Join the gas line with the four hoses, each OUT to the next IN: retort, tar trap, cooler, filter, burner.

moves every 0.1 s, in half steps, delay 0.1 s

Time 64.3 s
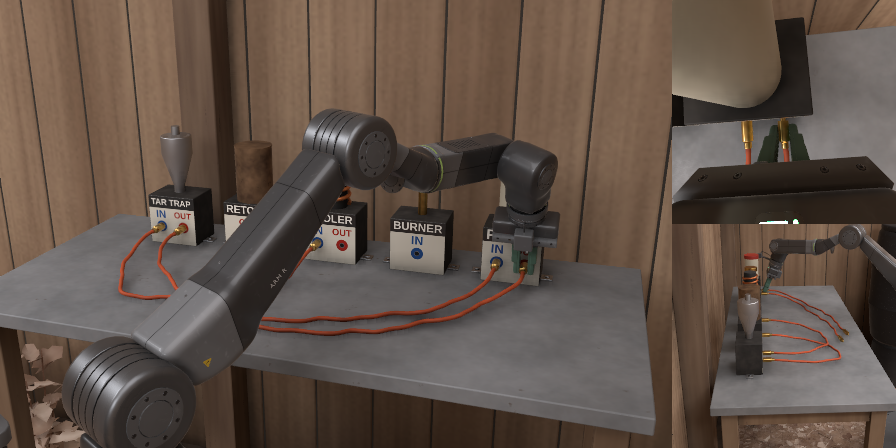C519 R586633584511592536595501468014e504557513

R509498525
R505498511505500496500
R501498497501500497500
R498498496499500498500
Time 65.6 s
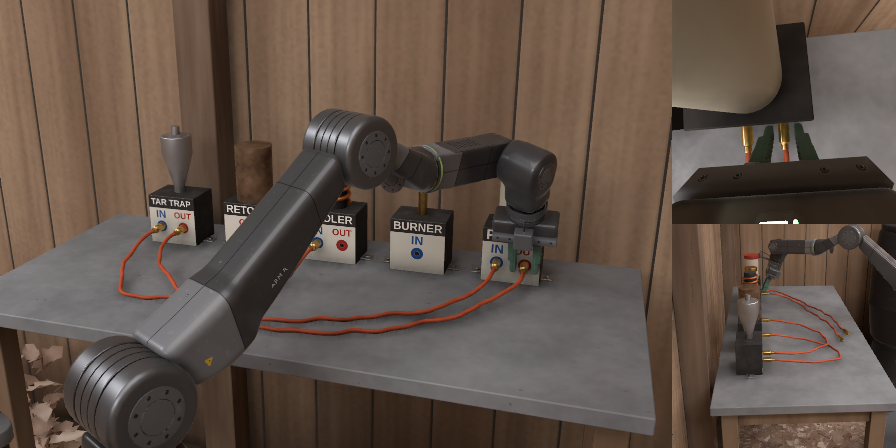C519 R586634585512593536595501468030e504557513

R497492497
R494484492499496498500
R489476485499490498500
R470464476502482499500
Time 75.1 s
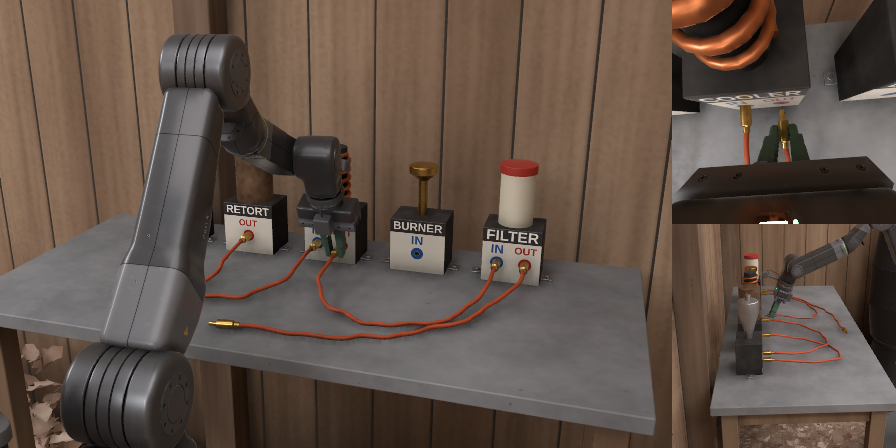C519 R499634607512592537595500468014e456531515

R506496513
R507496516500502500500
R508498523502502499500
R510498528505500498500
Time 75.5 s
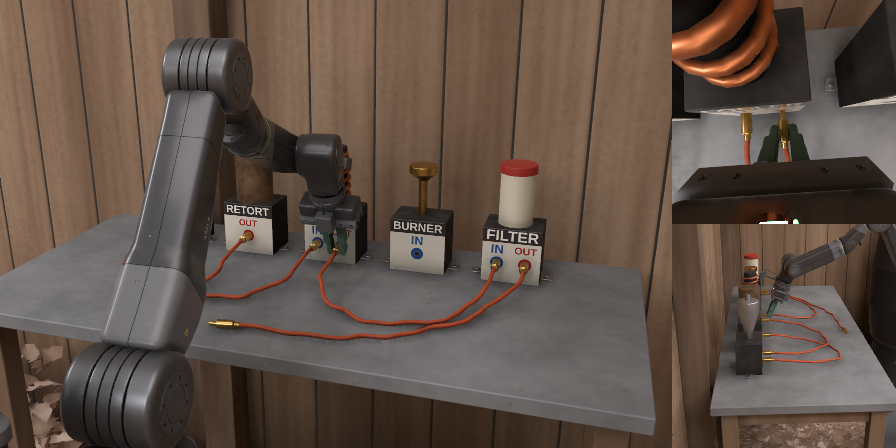C519 R500633610512593536595501468014e457533517

R513498534507500497500
R513498536509500496500
R513498534
R511498526
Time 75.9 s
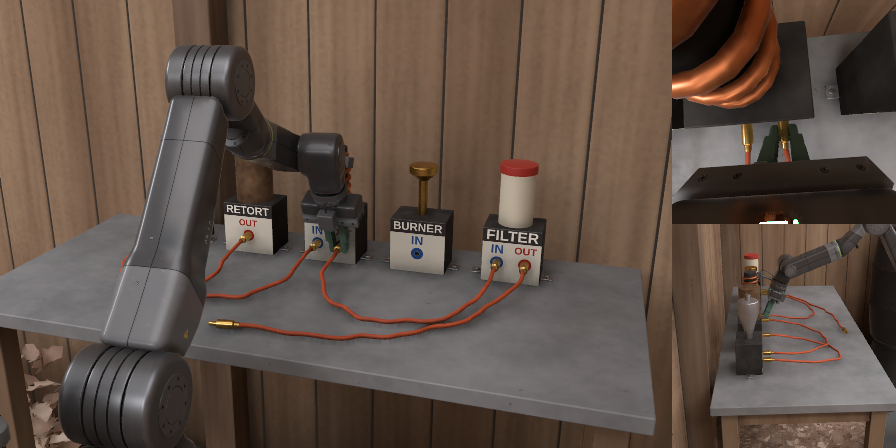C519 R501634613512592536595500468014e457536520

R507498510504500498500
R501498497500500500500
R500498496
R500498496
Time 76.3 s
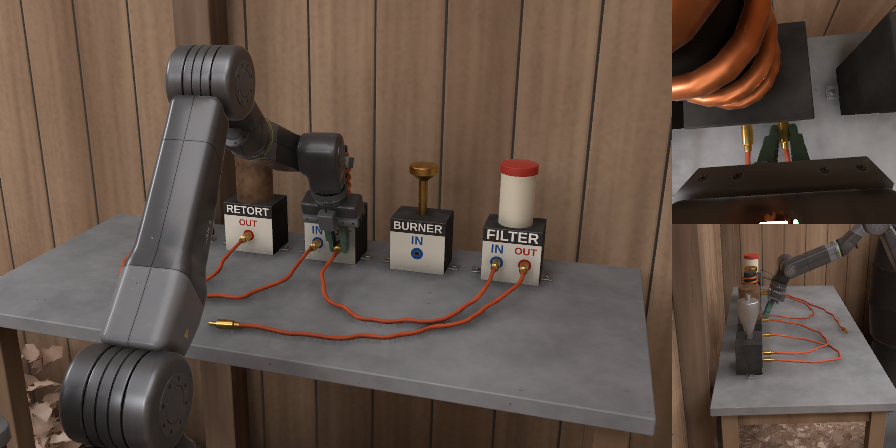C519 R501634613512592536595500468014e457535519

hold
hold
R501498497500500500516
R502498499
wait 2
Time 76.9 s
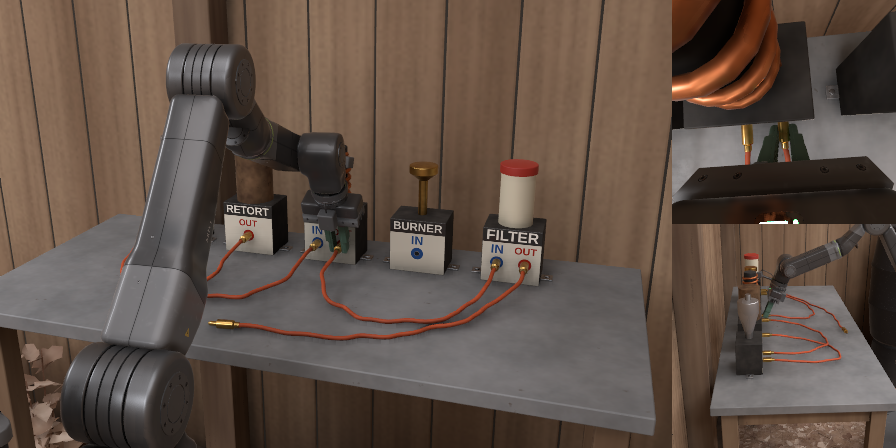C519 R501634613512592536595500468014e457535519

R499496498
R498492496
R497488493500496500500
R494484485500490500500
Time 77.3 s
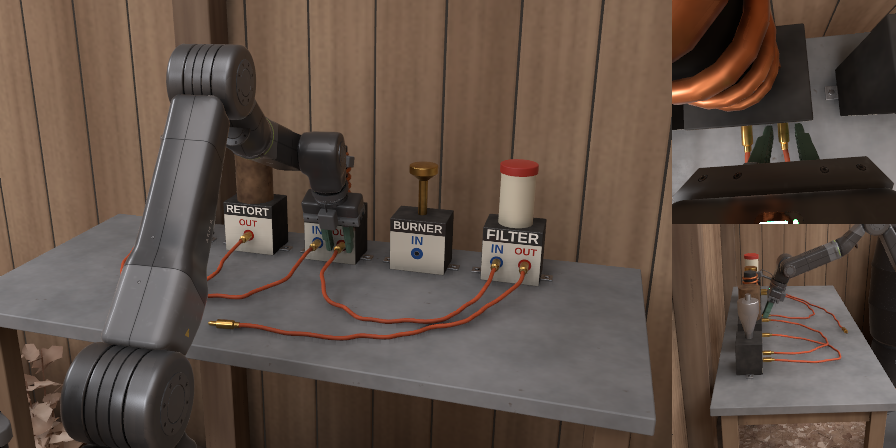C519 R501633613512592536595500468030e457535519

R490474476500480500500
R483466466500472500500
R475468458502466499500
R470474452500464500500
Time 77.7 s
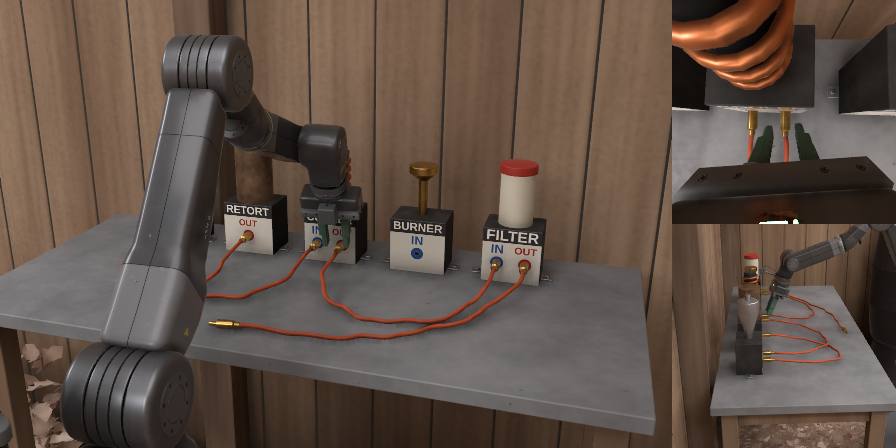C519 R499628609507593537598500481030e457531514

R466482447500462500500
R463490444500462500500
R459496441500464500500
R457498442501464502500
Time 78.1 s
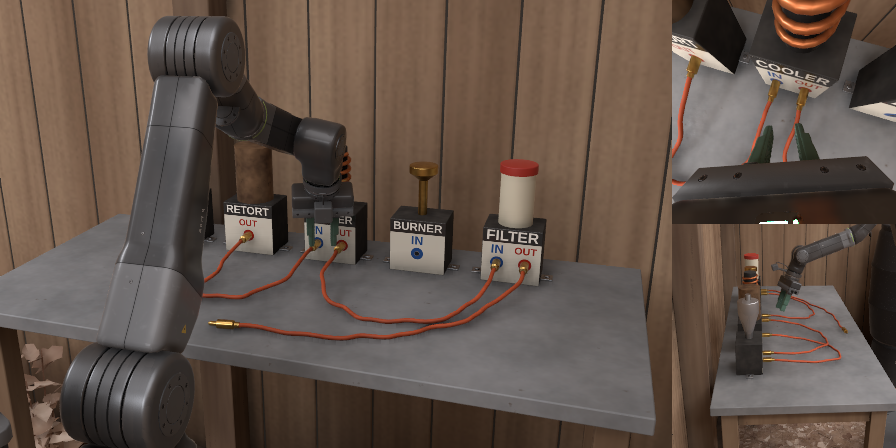C519 R492625598497592538600500509030e455524505

R457498442501462502500
R459498441500462500500
R458500440498462501500
R458500440498462501500
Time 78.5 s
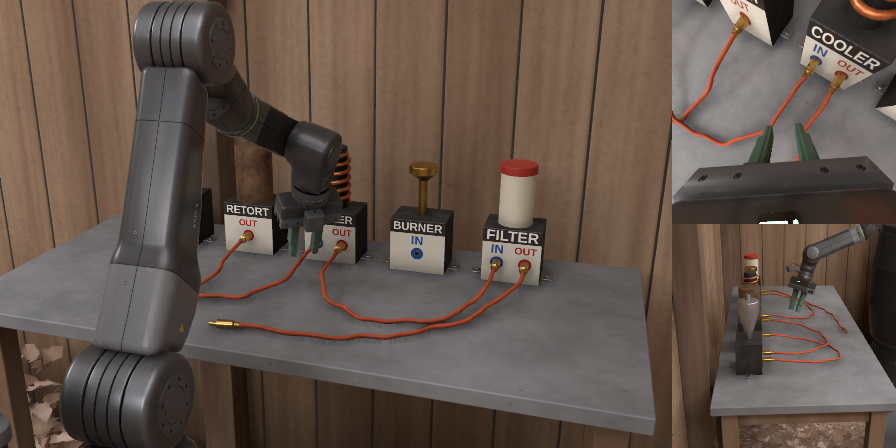C519 R483625586486592537593500536030e453519496

R458498440500464500500
R458498440500464500500
R458498440500462500500
R458500440500462500500
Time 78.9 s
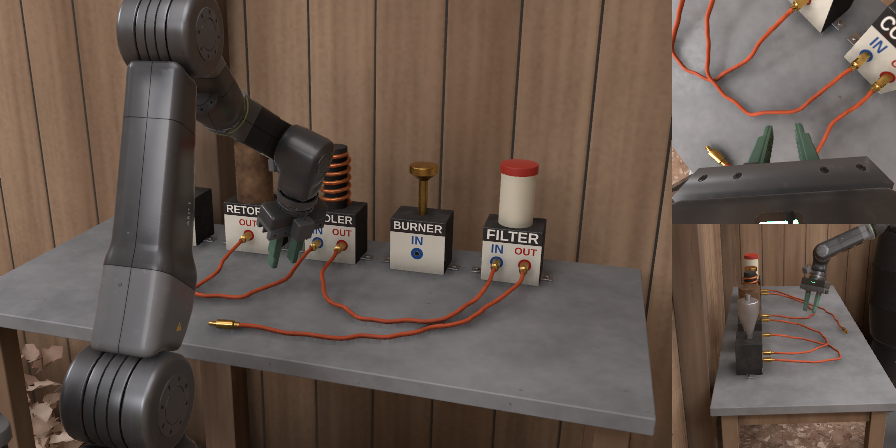C519 R474625574477592531580500560030e451516489

R458500440500462500500
R458500440498462501500
R458500440499464503500
R461500441501464502500
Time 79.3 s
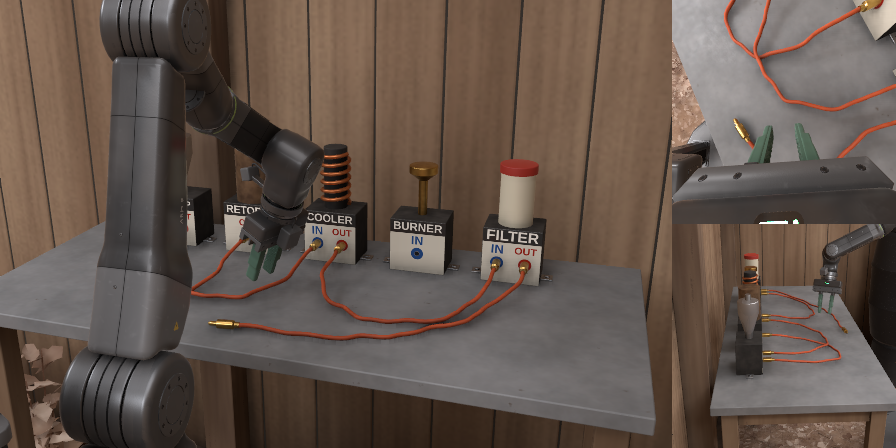C519 R465625561469592523560500580030e448513482

R463504444500462500500
R465512450500462500500
R470522461498464501500
R477528473498468501500
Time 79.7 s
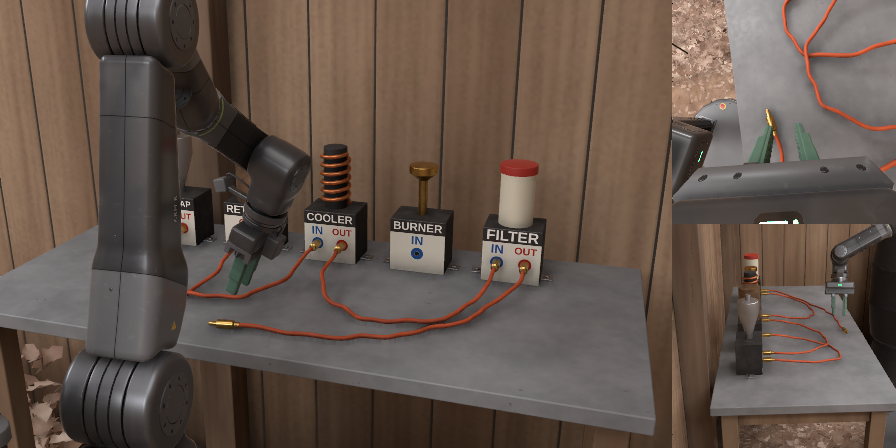C519 R457626549464592515536500593030e446512477

R485526485500476500500
R492520492500486500500
R497510497500494500500
hold
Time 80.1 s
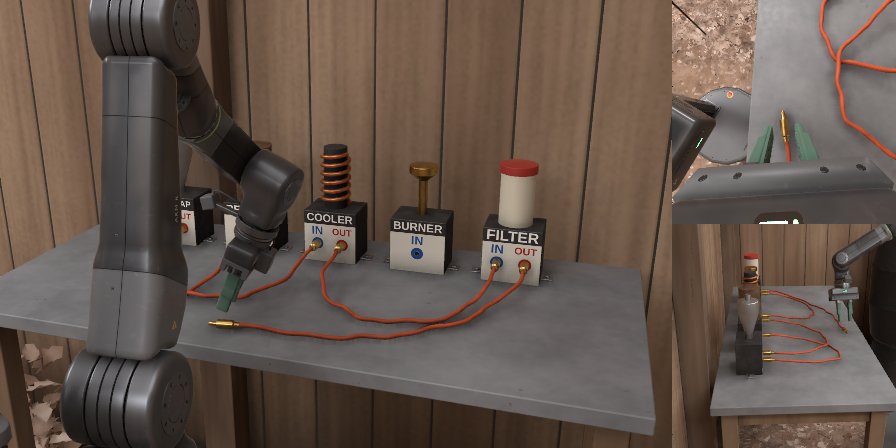C519 R453632546461592507519500598030e446513481

hold
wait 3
R502500499
hold
hold
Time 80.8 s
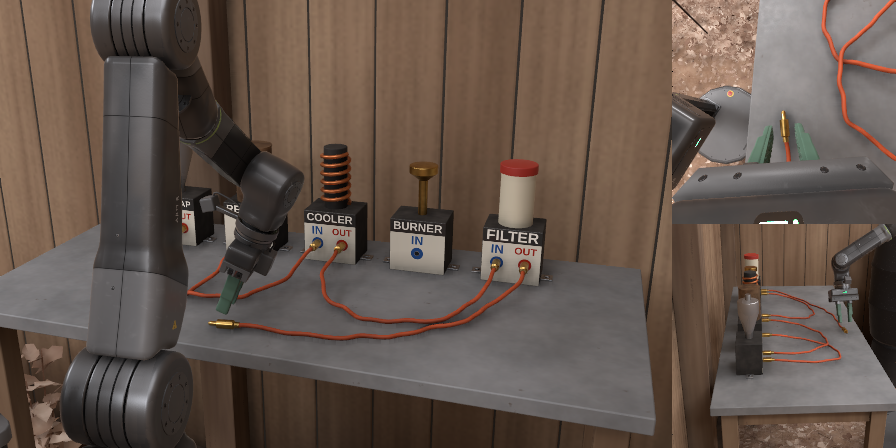C519 R453632546461592507518500598030e446513482

R500498500
hold
R499504498
R499514498500498500500
R497526499
R497536499
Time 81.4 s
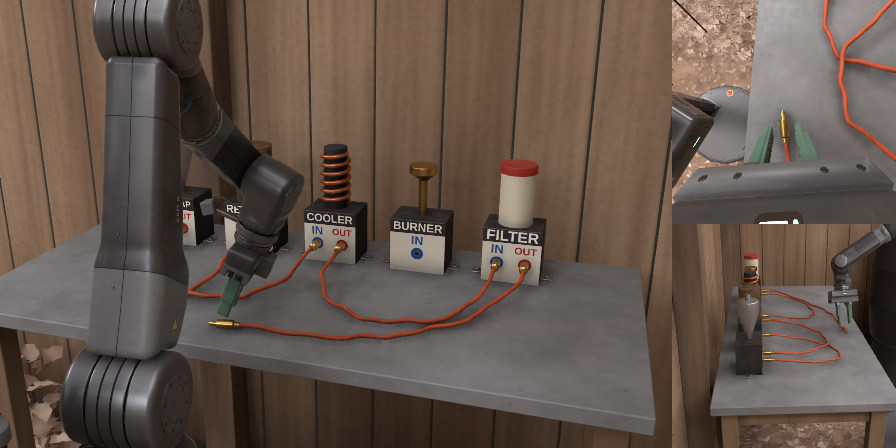C519 R453634546461592507517500599030e446513483

R499536498
R499528498
R499516498
hold
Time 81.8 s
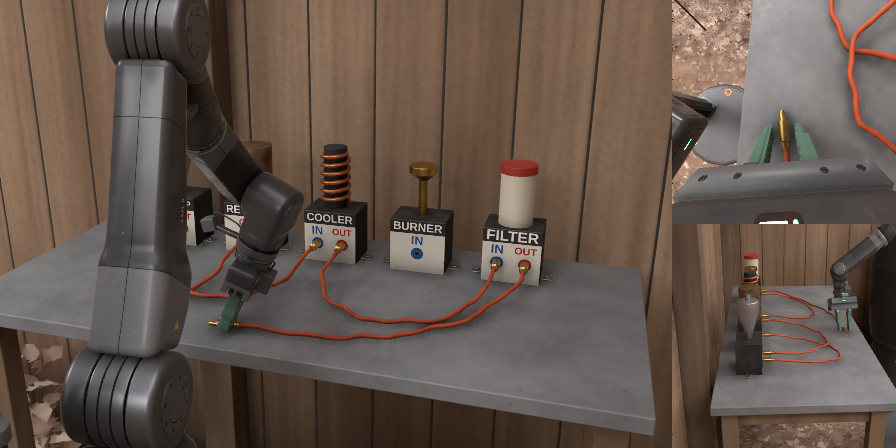C519 R452641546461592506517500599030e448515488

hold
R502500499500500500470
hold
hold
hold
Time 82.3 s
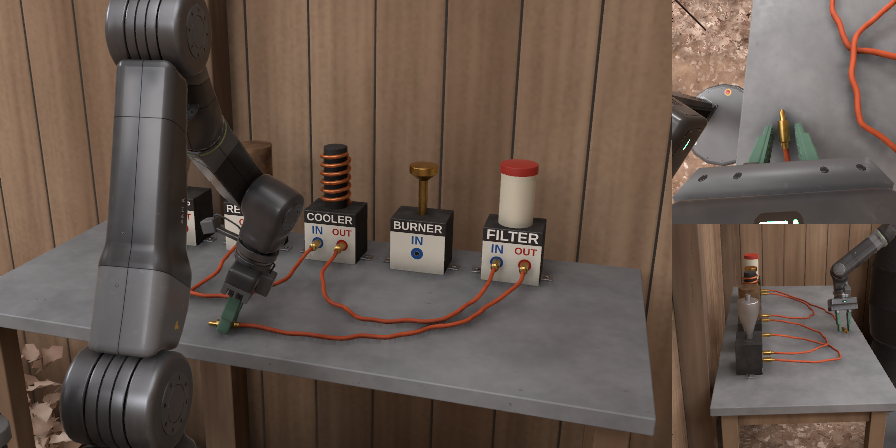C519 R452641546461592506517500599030e448516489

hold
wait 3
R499490498500504500500
R499476498500510500500
R503456501502518499500
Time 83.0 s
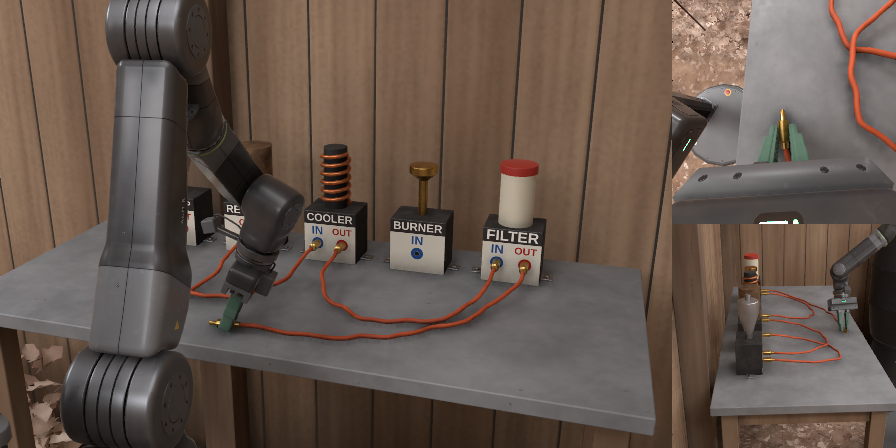C519 R453641546461592507517500598014e448515488

R509444505500526500500
R520444511500534500500
R532452519500538500500
R548466525500538500500
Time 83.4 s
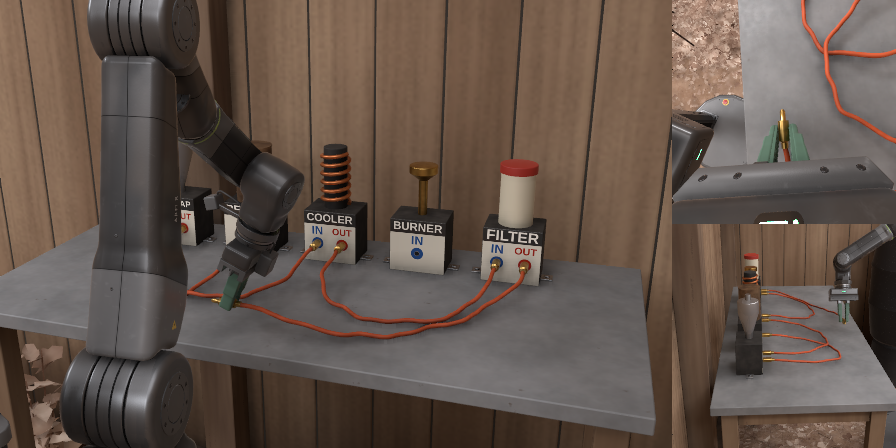C519 R455631547464592514536500593014e446512479

R562482532500538500500
R573494538500538500500
R579498540500538500500
R579500540499536498500
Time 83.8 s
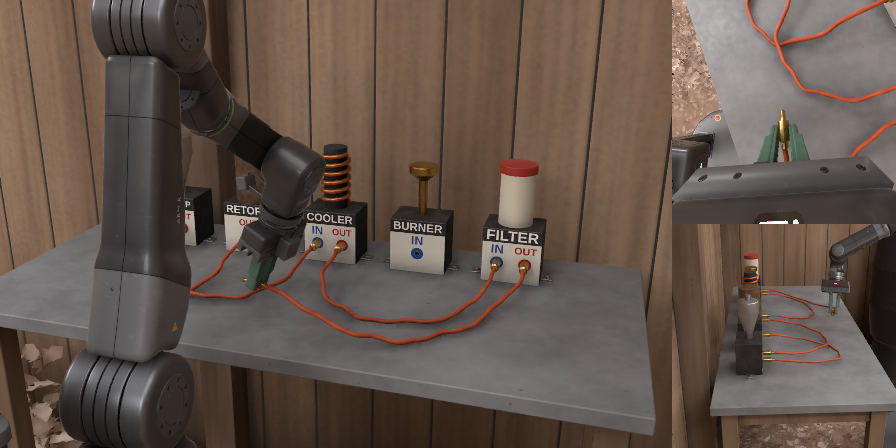C519 R467626554469592524561500579014e449512479

R578500538501536497500
R578502538502538499500
R580500537502538499500
R580500539499538498500
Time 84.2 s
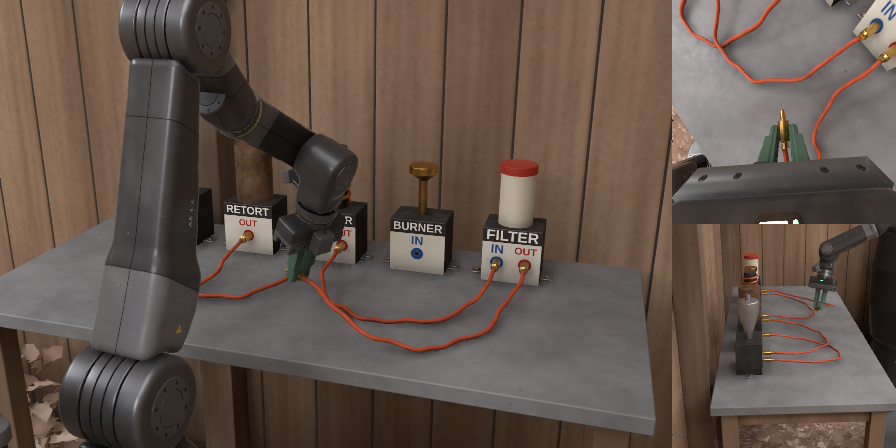C519 R484626563476592531580500560014e454515485

R580500539499538498500
R578500538500538500500
R580500537502538499500
R580500537502538499500
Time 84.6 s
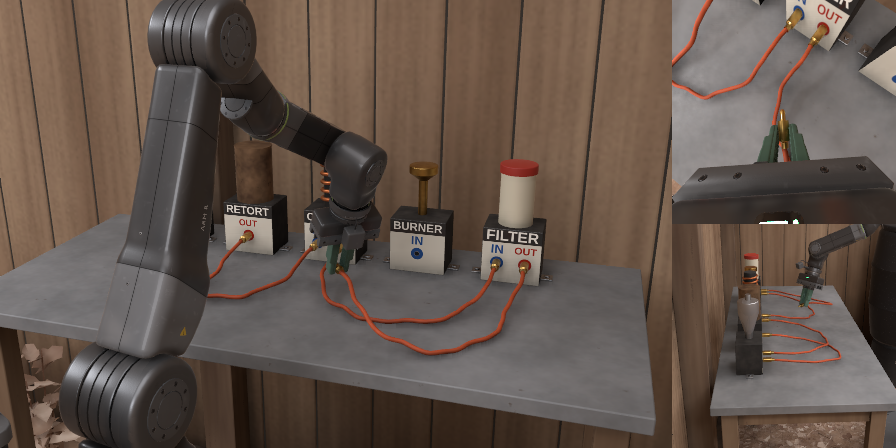C519 R499627570485592535592500538014e461519492

R579500535499538498500
R577498536499538498500
R578500538502538499500
R572506540502538499500
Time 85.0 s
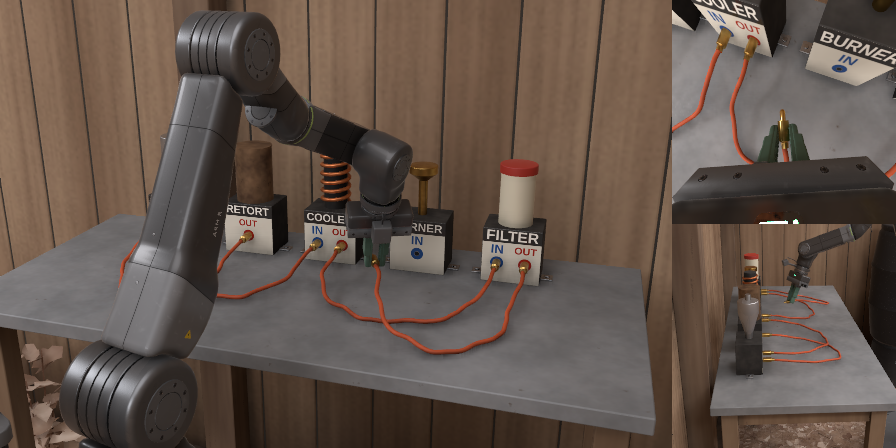C519 R519627580497592538600500507014e467524498

R562514543499536498500
R547520547499534498500
R535524546502532499500
R522520534502524499500
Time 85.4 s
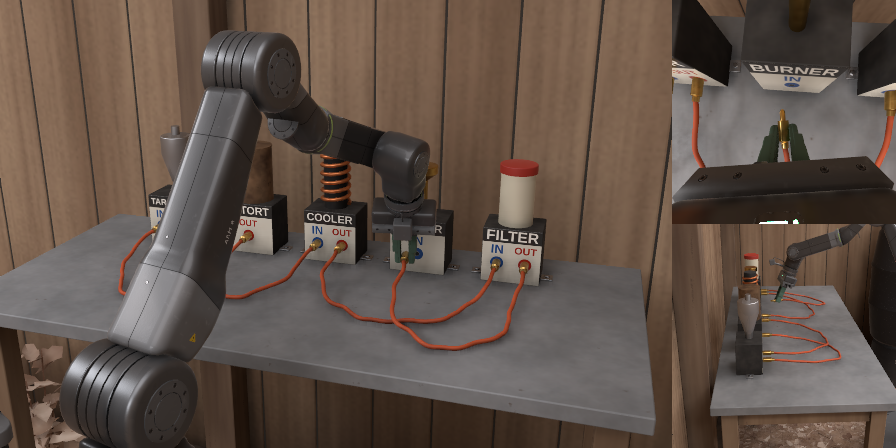C519 R532630589507592537598500480014e473531507

R511514521502514499500
R503506507500506500500
hold
hold
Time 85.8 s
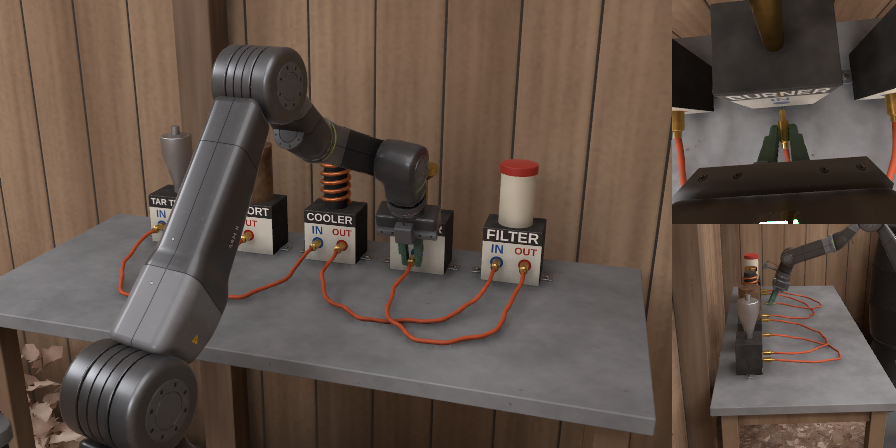C519 R536634595512592537595500468014e474535512

R499498498
hold
R501496502
R501494506
R503496512
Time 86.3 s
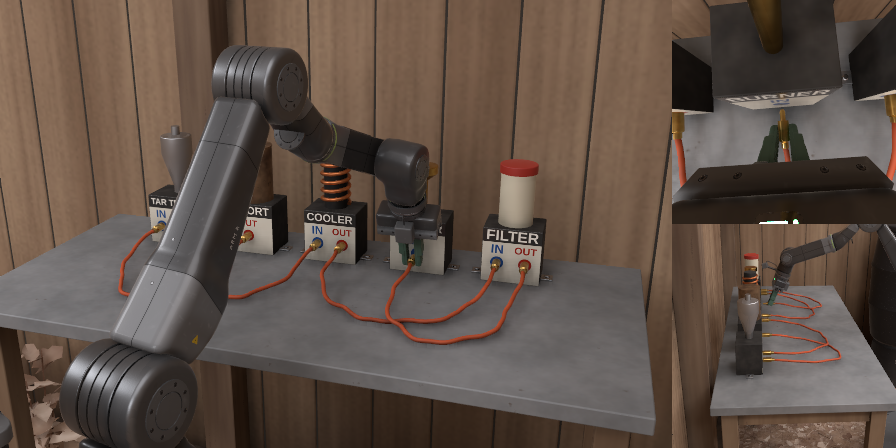C519 R536633595512592536595500468014e474535512

R505498515
R507498521
R509498525502500499500
R510496533505500498500
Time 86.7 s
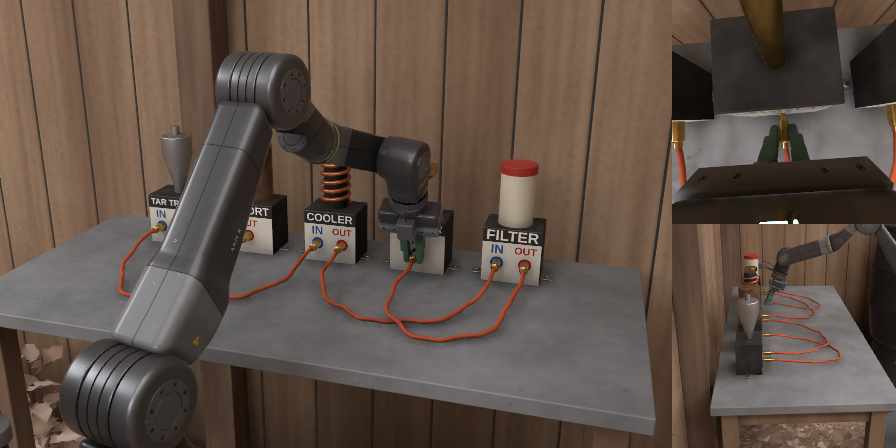C519 R537633599512593536595500468014e475537515

R512498536509500496500
R512498538
R511498530509500496500
R509496520507500497500
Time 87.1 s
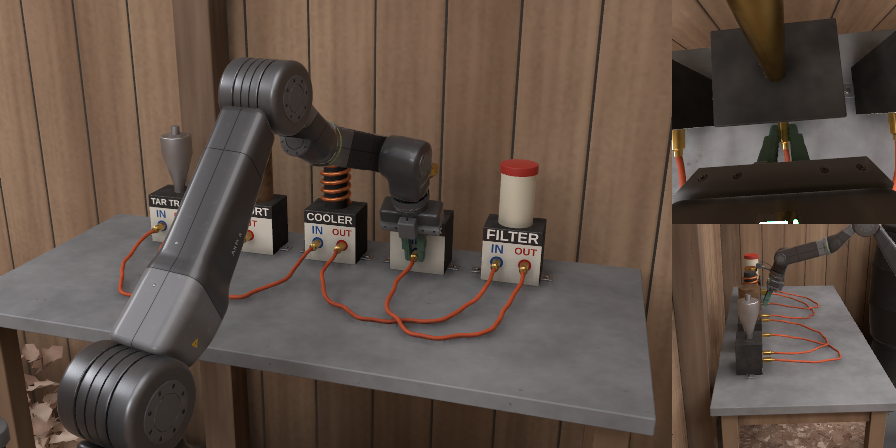C519 R538634601512593536595500468014e476540517

R502496504504500498500
R498498496502500499500
R498498496
hold
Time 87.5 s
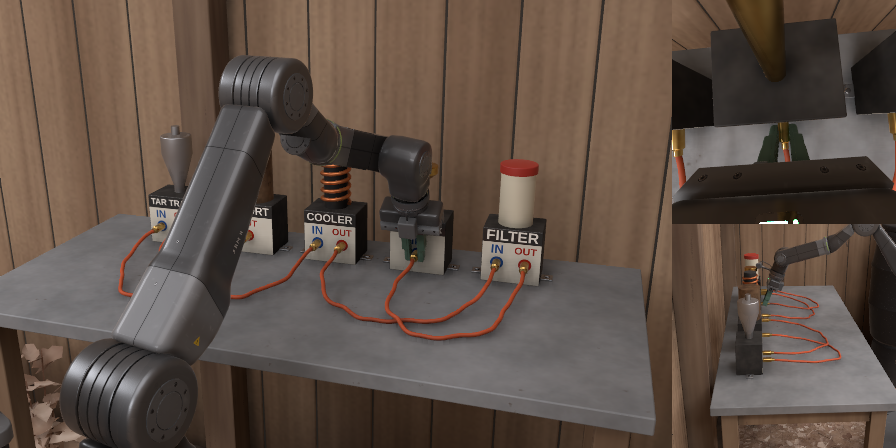C519 R538634601512593536595500468014e476539516

hold
R500498500500500500516
hold
R500498500
R500496500
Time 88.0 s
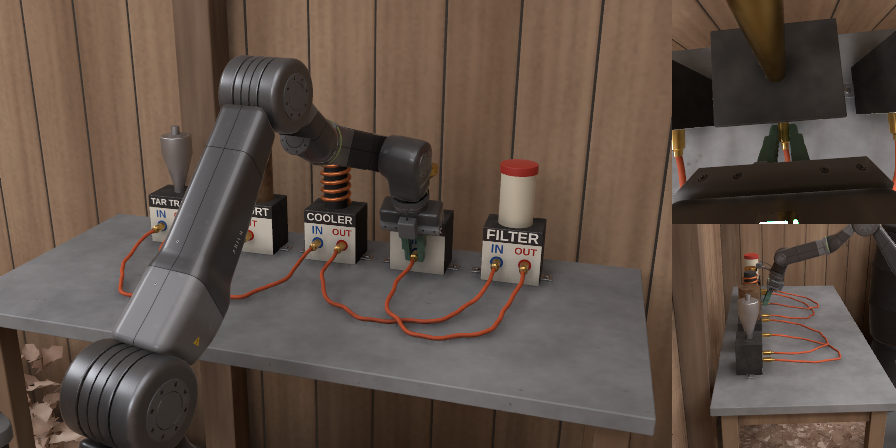C519 R538634601512593536595500468014e476539516

R500494500
R498492496
R495482489
R492468477
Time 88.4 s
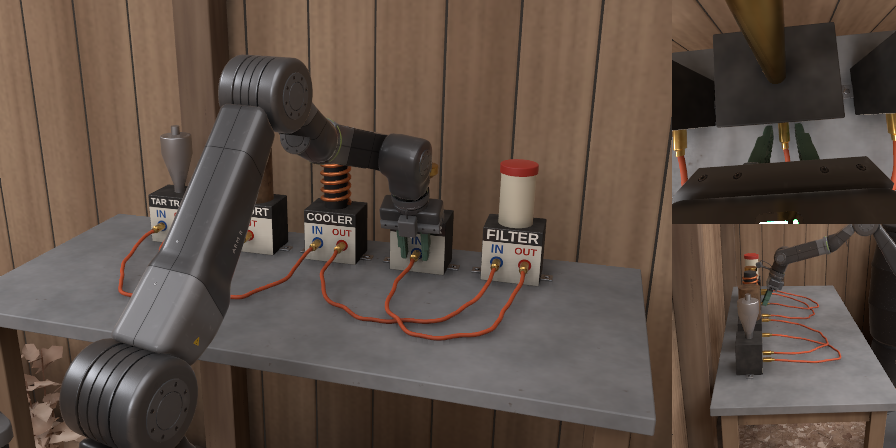C519 R538633601512592536595500468030e476539516

R485446456
R480428439
R475420428
R475422424
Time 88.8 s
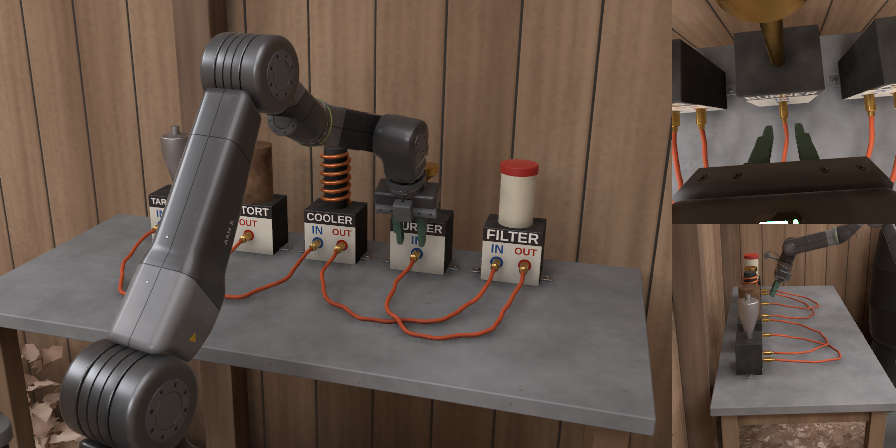C519 R534620591512592536595500468030e472530508

R474424422
R476428425
R480446445
R487466464
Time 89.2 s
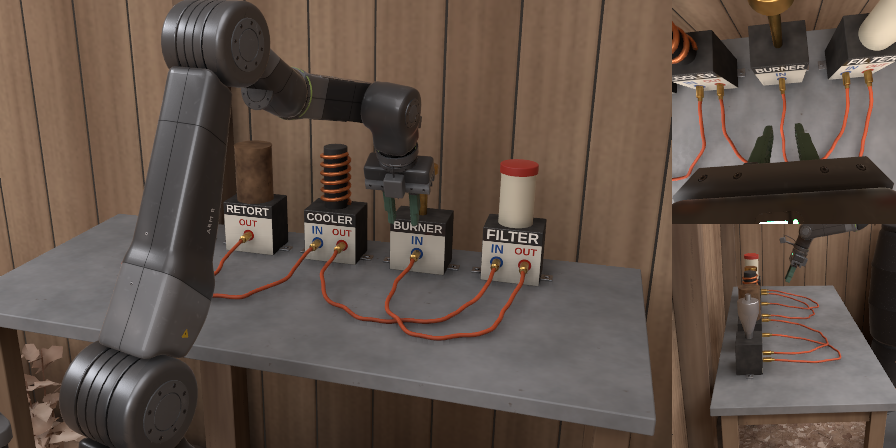C519 R529605575512592537595500468030e464519491

R495484483
hold
hold
hold
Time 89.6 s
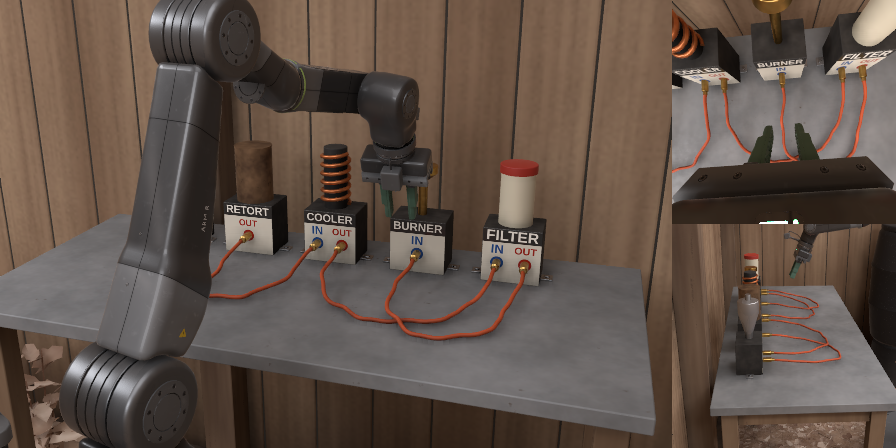C519 R528602572512592536595500468030e461517487

R499498498
hold
hold
hold
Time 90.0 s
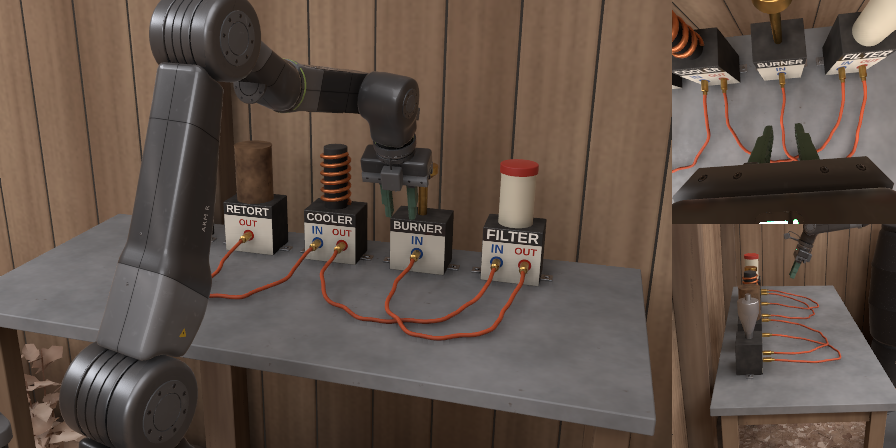C519 R528602573512592536595500468030e461517487

hold
hold
hold
hold
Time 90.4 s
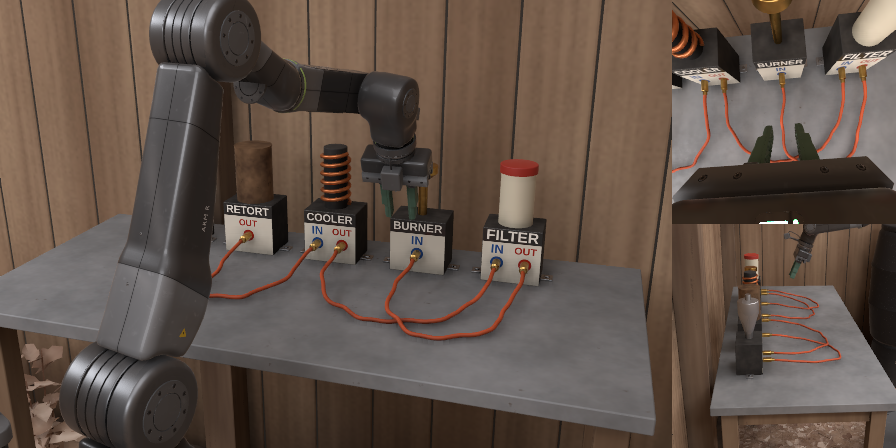C519 R528602573512592536595500468030e461517487

done
